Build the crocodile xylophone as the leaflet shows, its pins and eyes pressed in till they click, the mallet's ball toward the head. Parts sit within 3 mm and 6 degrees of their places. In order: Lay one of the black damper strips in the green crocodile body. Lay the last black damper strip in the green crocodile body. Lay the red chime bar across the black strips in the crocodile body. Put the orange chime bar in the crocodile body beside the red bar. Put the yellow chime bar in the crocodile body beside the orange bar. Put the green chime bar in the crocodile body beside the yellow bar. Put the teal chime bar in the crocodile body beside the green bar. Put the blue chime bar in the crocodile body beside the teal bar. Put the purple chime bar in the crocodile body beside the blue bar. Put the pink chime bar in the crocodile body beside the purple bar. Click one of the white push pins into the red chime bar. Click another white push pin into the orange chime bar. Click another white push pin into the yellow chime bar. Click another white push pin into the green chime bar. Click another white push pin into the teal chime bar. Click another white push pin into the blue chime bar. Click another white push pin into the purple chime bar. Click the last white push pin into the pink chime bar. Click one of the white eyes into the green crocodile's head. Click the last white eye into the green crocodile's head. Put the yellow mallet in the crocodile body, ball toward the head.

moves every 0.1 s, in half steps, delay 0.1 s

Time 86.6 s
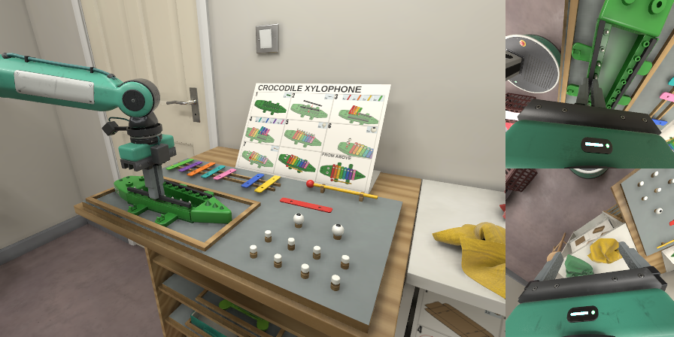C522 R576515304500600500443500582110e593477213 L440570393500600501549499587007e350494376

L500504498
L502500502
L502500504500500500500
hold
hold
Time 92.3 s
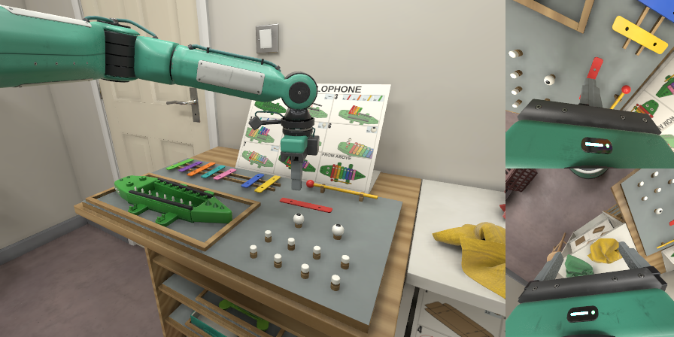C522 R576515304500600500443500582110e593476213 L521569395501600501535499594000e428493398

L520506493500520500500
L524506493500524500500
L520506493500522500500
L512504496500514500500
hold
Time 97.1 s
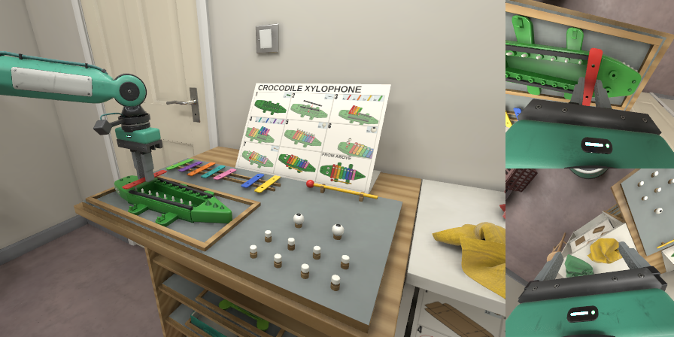C522 R576515304500600500443500582110e593476213 L428567413500600500416500554020e345494371

hold
L500498498
L500502500
L500504500500502500500
L500506500
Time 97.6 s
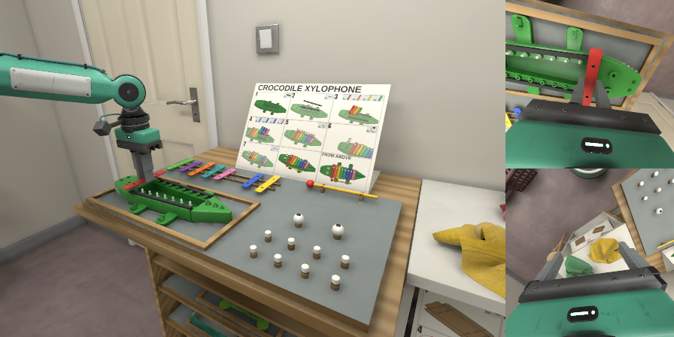C522 R576515304500600500443500582110e593476213 L427567414501600501416500553020e345494371

L500508498
L500510498
L500510498
L500508496
L500504496
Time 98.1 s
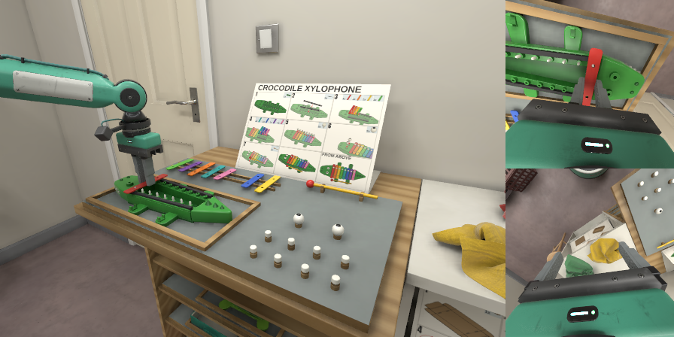C522 R576515304500600500443500582110e593476213 L427570414501600501416500554020e345494372

L500502498
L500500498
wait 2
L500500498500500500510
L500500498500500500506
hold
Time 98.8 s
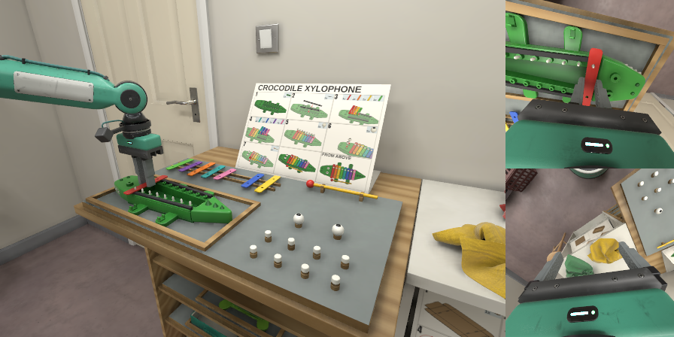C522 R576515304500600500443500582110e593476213 L427571414500600500416500554022e346494372

hold
L500494496
L500482498
L504470504500500500506
L517468523
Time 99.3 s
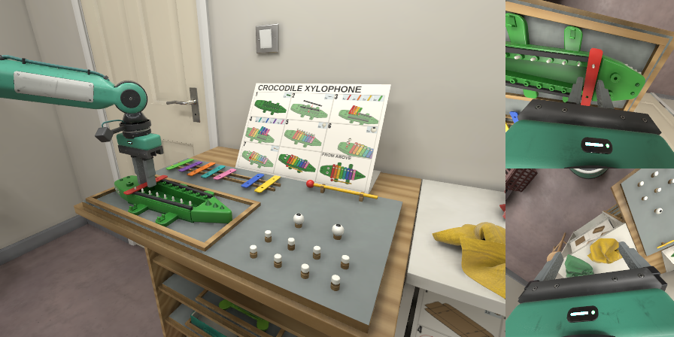C522 R576515304500600500443500582110e593476213 L427570414501600500416500554026e345494372

L531474543500498500500
L544486565
L553494576
L555498582502498500500
Re500502502 L557496582e584490553
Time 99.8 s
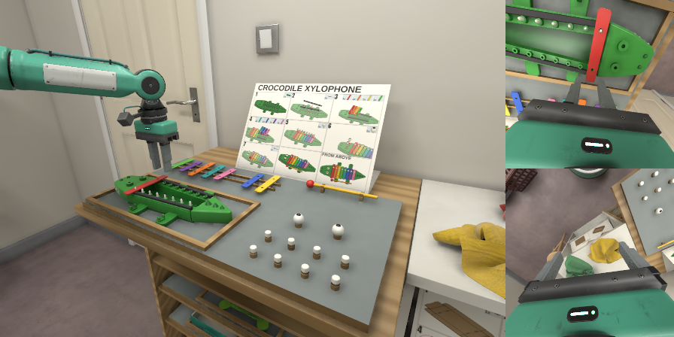C522 R576515304500600500443500582110e593476213 L437565427501600500415501553032e356494380

L557496582502498500500
L555496580
L549508574
L542516563502498500500
L527524541
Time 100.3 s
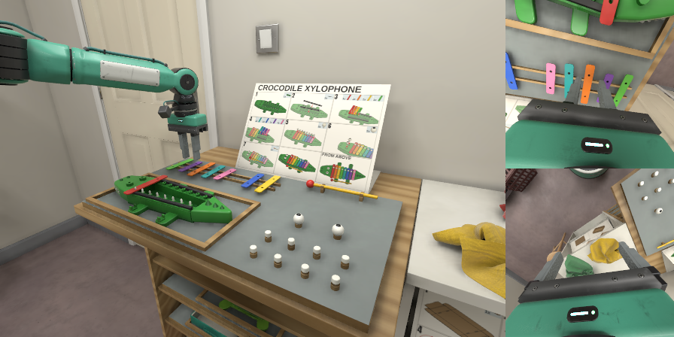C522 R576515304500600500443500582110e593476213 L451566448501600500415501552032e377492392

L513526520
L502514504
L500502498
hold
L500498498500500500500
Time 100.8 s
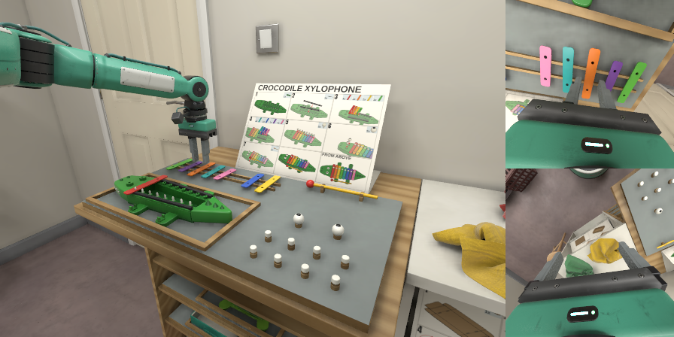C522 R576515304500600500443500582110e593476213 L456571454501600500414500551032e385494394

L500498498
hold
L500498496
L498506496
L498516496
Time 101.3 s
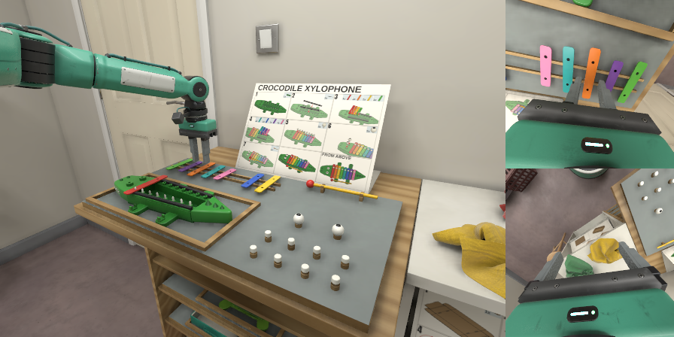C522 R576515304500600500443500582110e593476213 L456571454501600500414500551032e385494395

L500522498
L500522498e516502505
L500516496
L500508496
hold
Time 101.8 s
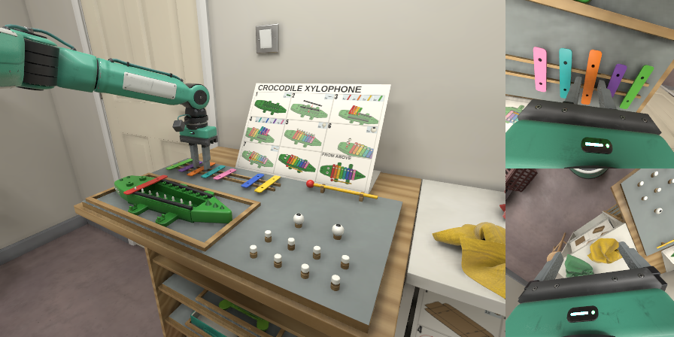C522 R576515304500600500443500582110e593476213 L456576454501600500414500551032e387495395

hold
L500496498500500500468
hold
L500496498
hold
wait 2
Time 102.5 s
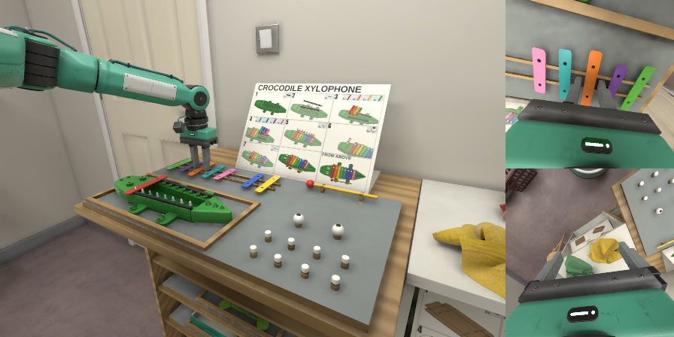C522 R576515304500600500443500582110e593476213 L456577454500600500414500551029e387495395

hold
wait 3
L498478496e498504500
L496458490
L483444465
L470442435500502500500
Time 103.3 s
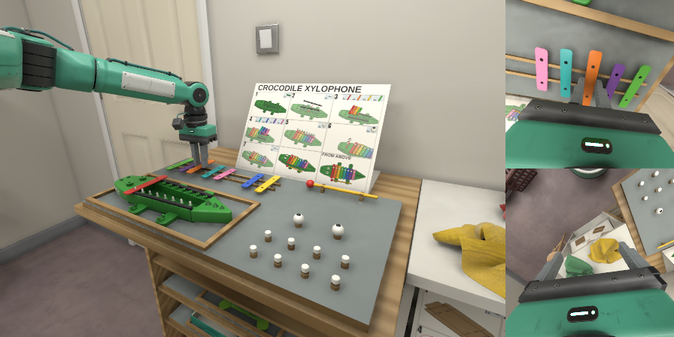C522 R576516304500600500443500582110e593477213 L455573454501600500414500551020e385495394

L457460409
L451480398
L448494392
L448498392498502500500
L450500394
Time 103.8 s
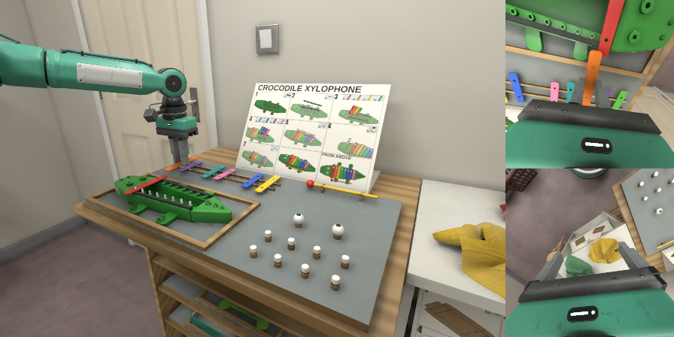C522 R576515304500600500443500582110e593477213 L444565432501600501415500552020e363494385

L455500401498502500500
L463504423
L474508447500502500500
L487506472
hold
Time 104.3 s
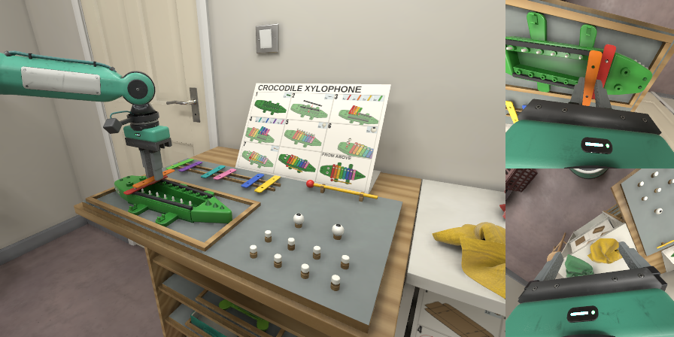C522 R576515304500600500443500582110e593477213 L433566411501600501416500554020e348495374

L500498496498500500500
hold
hold
hold
L500500498
L500504498
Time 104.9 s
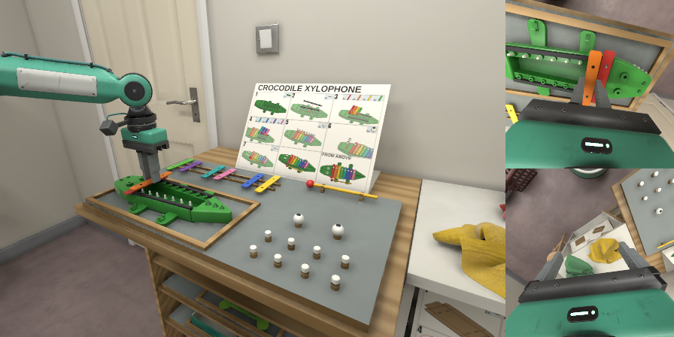C522 R576515304500600500443500582110e593477213 L433566410501600500416500554020e347495373

L500506498
L500506498
L500508496
L500508496
L500506498
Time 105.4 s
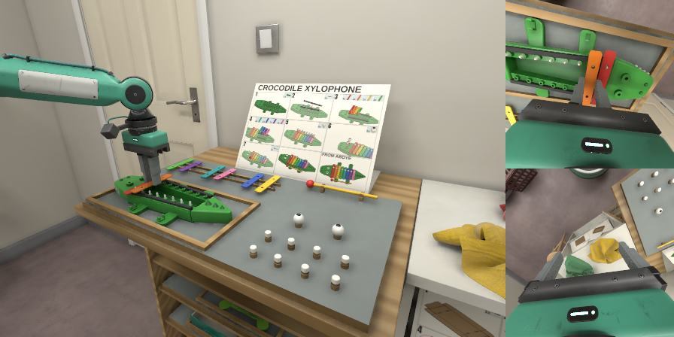C522 R576515304500600500443500582110e593477213 L433569410501600500416500554020e347495374

L500504498
hold
hold
L500498496500500500510
L500498496500500500505
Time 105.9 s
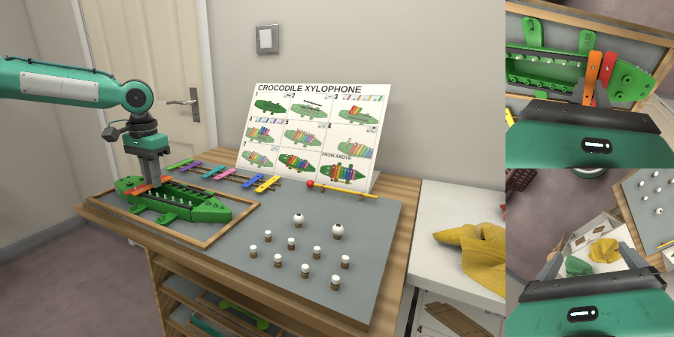C522 R576515304500600500443500582110e593477213 L433570410500600500416500554020e348495374

L500496498
L504482498
L512470500500500500506
L542470505
L574480512
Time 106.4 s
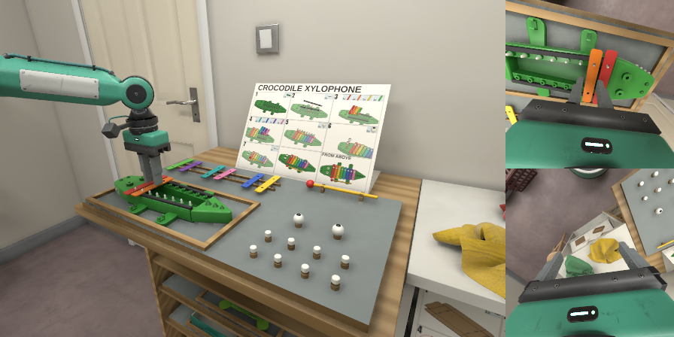C522 R576515304500600500443500582110e593477213 L434567410500600500416500554032e348495374

L599492515e586494565
Re500498500 L611496516e600488565
L617496518
L617496518
L615498516
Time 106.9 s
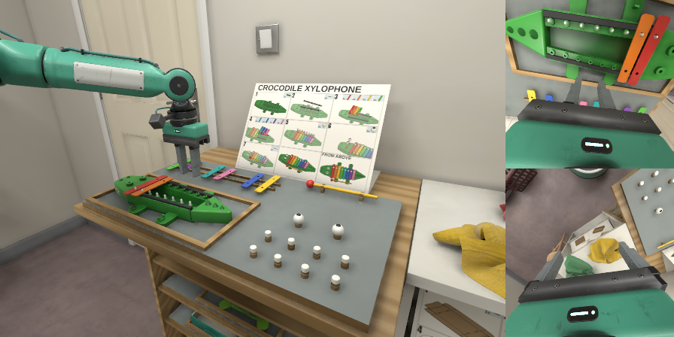C522 R576516304500600500443500582110e593477213 L459565414500600500416500554031e370493389

L615498516
Re500502502 L615498516e617494532
L615500516502502500500e617496524
L611504516e615500516
L601510515e608510510
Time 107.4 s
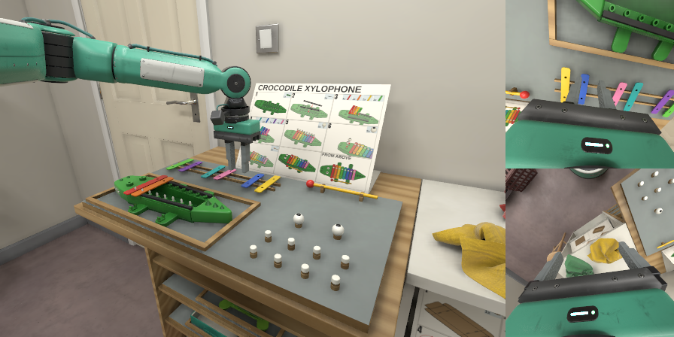C522 R576515304500600500443500582110e593477213 L490565419500600500416500554031e400492398

L568522510e576512503
L536530505
L512520502
hold
L498498498
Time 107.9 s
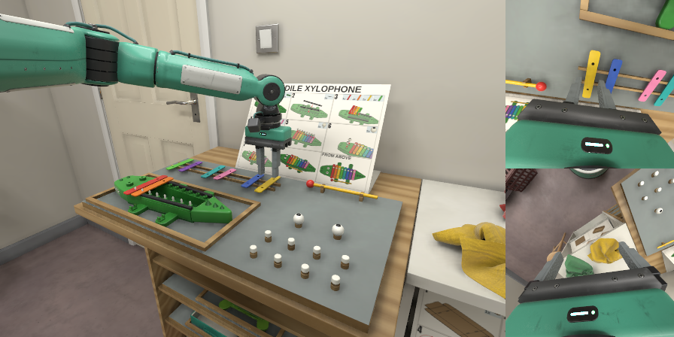C522 R576515304500600500443500582110e593477213 L506570421500600500416500554031e417495399

hold
hold
hold
L498508498
L498518498
L498524498
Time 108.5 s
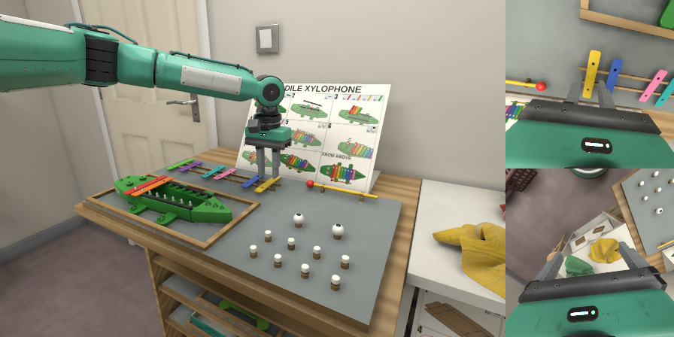C522 R576515304500600500443500582110e593477213 L506571421500600500416500554031e417495399

L500522498
L500516498
L500508498
hold
hold
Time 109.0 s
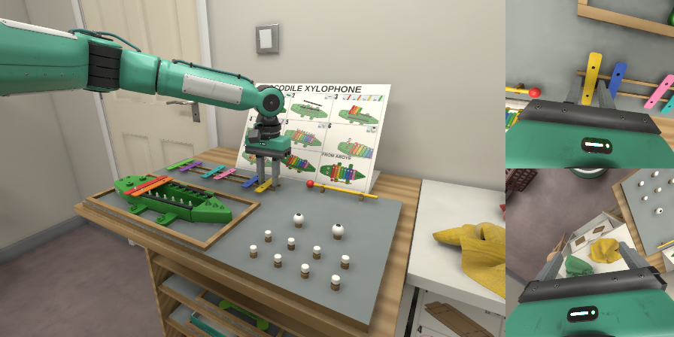C522 R576515304500600500443500582110e593477213 L506577421500600500416500554031e417497398

L498498498500500498468
hold
L500498498500500500500
hold
hold
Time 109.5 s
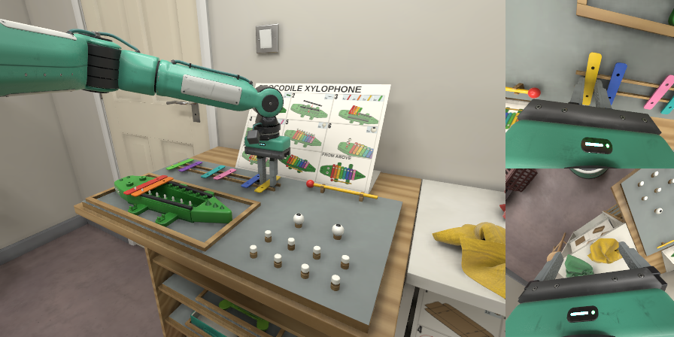C522 R576515304500600500443500582110e593477213 L506577421501600500416500554020e417498398

hold
hold
L496480496
L492460496
L470446491
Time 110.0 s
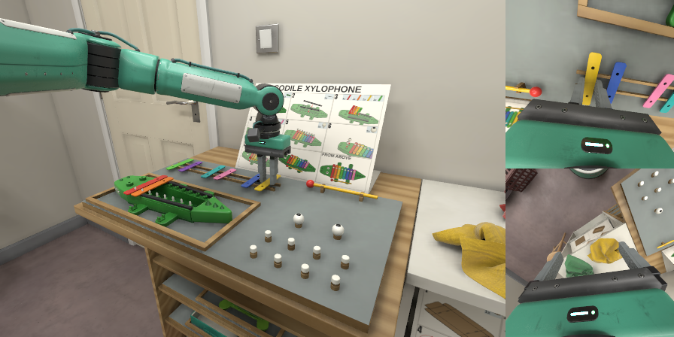C522 R576515304500600500443500582110e593477213 L506574421500600500416500554020e417497399

L441448484e442476500
L413460479e416480493
L397478473e406492489
L391492472e399496481
L391496472
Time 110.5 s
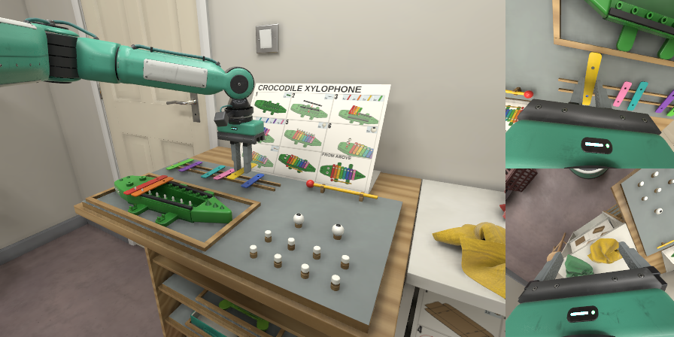C522 R576515304500600500443500582110e593477213 L486565417501600501416500554020e398492397

L391498472
L391498472
L391498472
L393498474
L397498473
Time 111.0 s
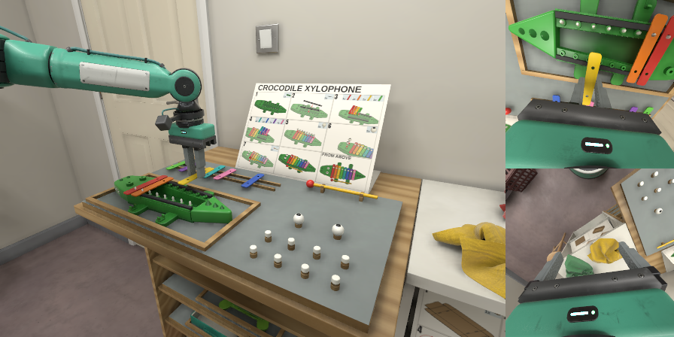C522 R576515304500600500443500582110e593477213 L457565411501600501416500555020e370493389

L405500475
L427504480
L453506486
L478504493
hold
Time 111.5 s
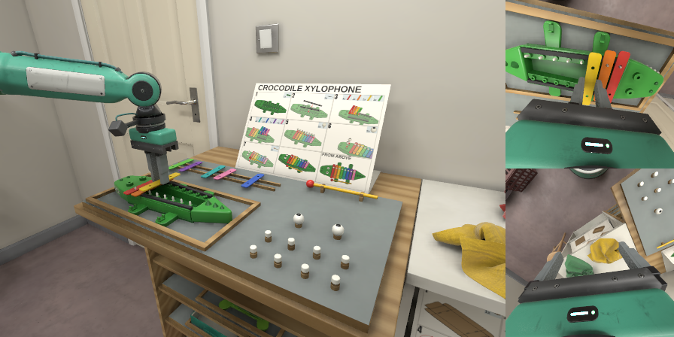C522 R576515304500600500443500583110e593477213 L438566407500600500416500554020e351495377

hold
hold
hold
L500500496500498500500
L500504496
L502506498
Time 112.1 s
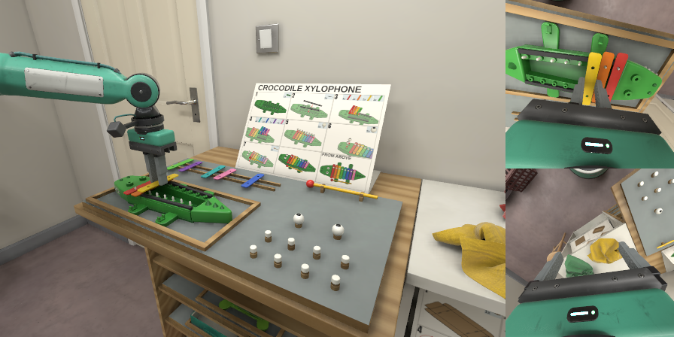C522 R576515304500600500443500582110e593477213 L438567407500600500416500554020e350495376

L502506498
L500506498
L498506496
L498506496
L500504498
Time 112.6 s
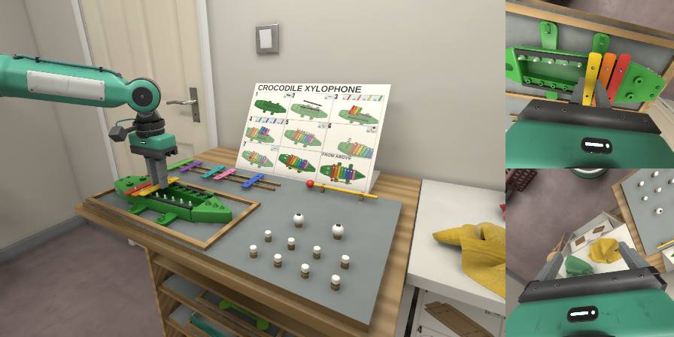C522 R576515304500600500443500582110e593477213 L438569407500600500416500554020e351495376

hold
hold
hold
L500498496502500500510
L500498496502500500505
L500498498500500500500
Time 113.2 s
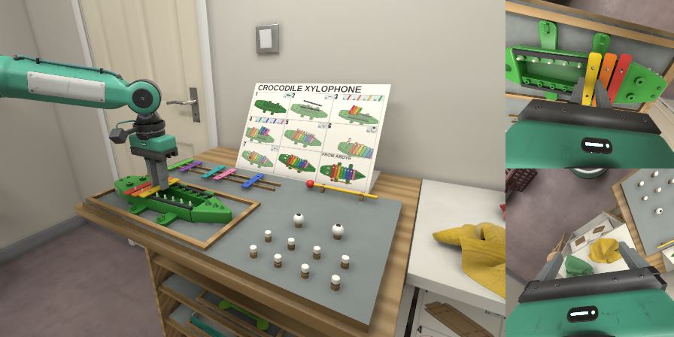C522 R576515304500600500443500582110e593477213 L438570407500600501416500554027e351495377

hold
L498490500
L498476502
L499470522500502500506
L498476554
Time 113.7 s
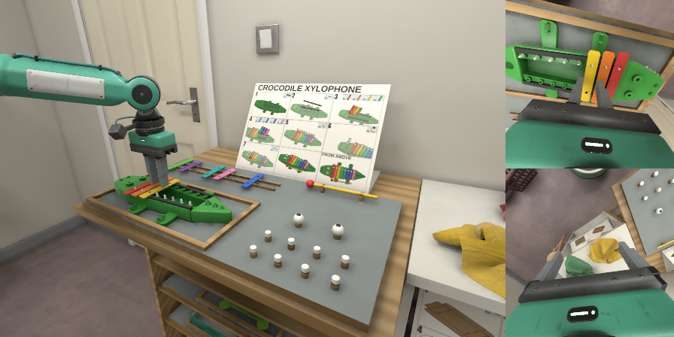C522 R576515304500600500443500582110e593477213 L438567408500600500416500554025e351495376

L495486584
L493494604
L494496612502502500500
L494498614
Re500502502 L492498612502502500500e557492536
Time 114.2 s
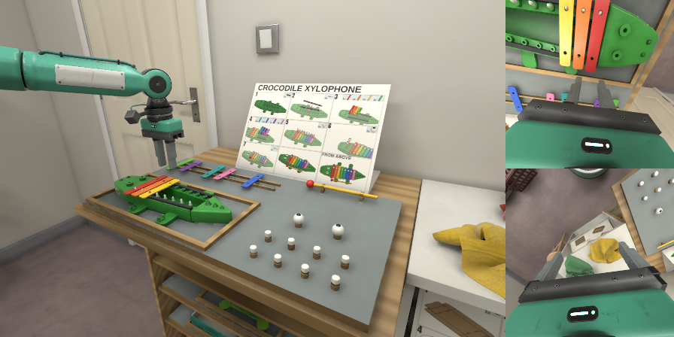C522 R576515304500600500443500582110e593477213 L437565433501600500417501555031e357495381

L492496614e565490538
L494498612502502500500
L494508606
L495518584502502500500
L496526550
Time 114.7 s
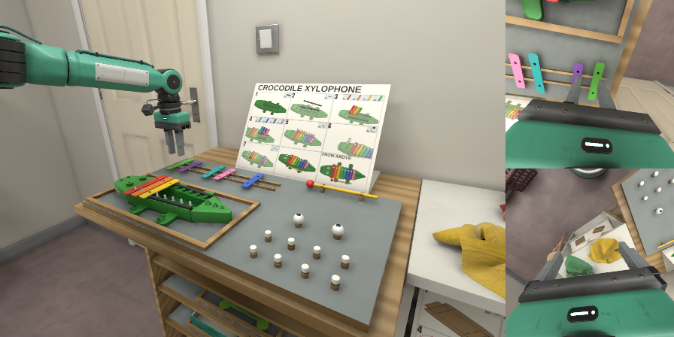C522 R576515304500600500443500582110e593477213 L436566462501600499417501556031e374494390

L497524522
L498512506
L500500500502502500500
L500496498
hold
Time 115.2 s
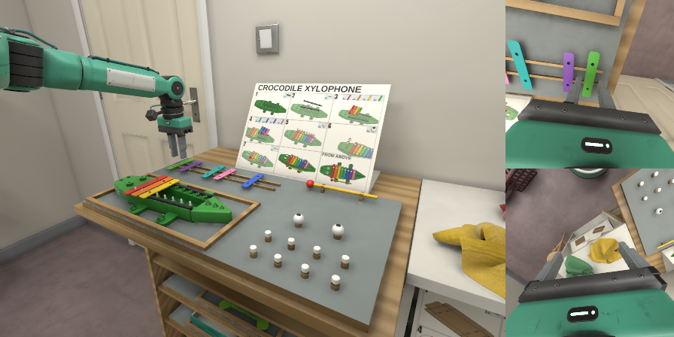C522 R576515304500600500443500582110e593477213 L436570467501600500418501557031e380495393

L500504496
L500512496
L500520498
L500522498
L500518496
